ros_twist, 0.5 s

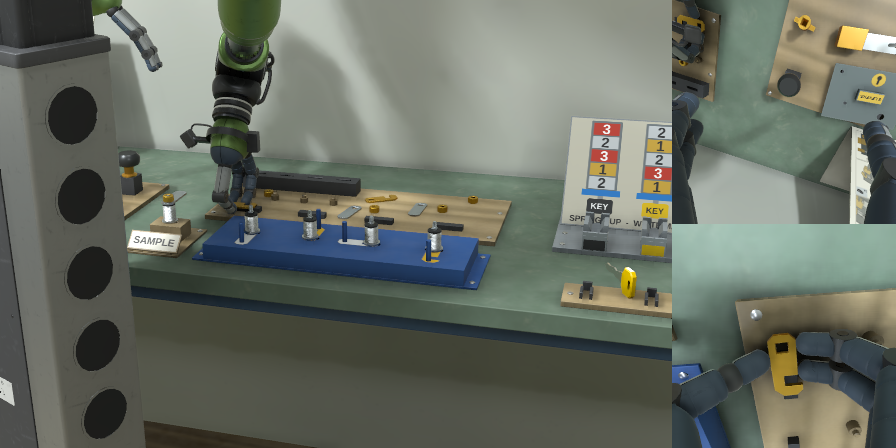R 307 87 1, 4 2 -100, 90 44 5, 18, tips 0 -19 129, 12 17 130, -12 17 130. L 244 297 215, 8 -12 -99, -57 81 -15, 126, tips 0 75 145, 12 -74 147, -12 -74 147. Base. Camera -737 -1037 552, 70 62 -35, 65 -76 -1

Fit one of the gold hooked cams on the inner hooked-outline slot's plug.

right_twist: {linear: {x: 0.000, y: 0.000, z: 0.000}, angular: {x: 0.00, y: 0.00, z: 0.00}}
right_gripper: {position: 0.000}
right_thumb: {thumb_x: 0.000, thumb_y: 0.009, thumb_z: -0.005}
right_index: {index_x: 0.000, index_y: -0.005, index_z: -0.003}
right_middle: {middle_x: 0.000, middle_y: -0.005, middle_z: -0.004}
left_twist: {linear: {x: 0.000, y: 0.000, z: 0.000}, angular: {x: 0.00, y: 0.00, z: 0.00}}
left_gripper: {position: 0.126}
left_thumb: {thumb_x: 0.000, thumb_y: 0.000, thumb_z: 0.000}
left_index: {index_x: 0.000, index_y: 0.000, index_z: 0.000}
left_middle: {middle_x: 0.000, middle_y: 0.000, middle_z: 0.000}
cmd_vel: {linear: {x: 0.000, y: 0.000}, angular: {z: 0.000}}
